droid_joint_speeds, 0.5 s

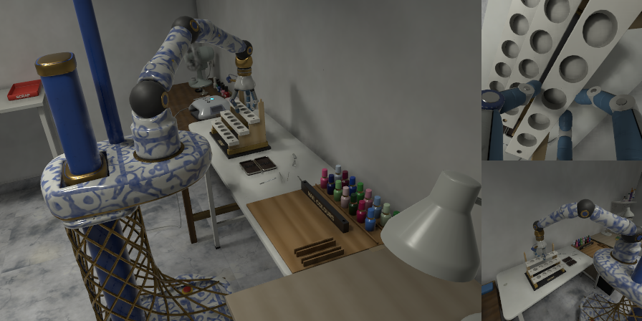R joints -56 60 -27 65 28 63 27, 487 401 144, -5 -1 -100, 100 1 -5, 39, tips 0 -36 146, 17 16 143, -17 16 143. Torso joints 580. Base. Camera -36 -1220 778, 25 85 -46, 94 -32 -9

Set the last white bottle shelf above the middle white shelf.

[0.01, 0.02, 0.01, -0.01, 0.00, -0.02, 0.00, 0.72, 0.000, -0.047, 0.015, 0.021, 0.026, 0.012, -0.021, 0.026, 0.012, 0.000, 0.000, 0.000, 0.000]
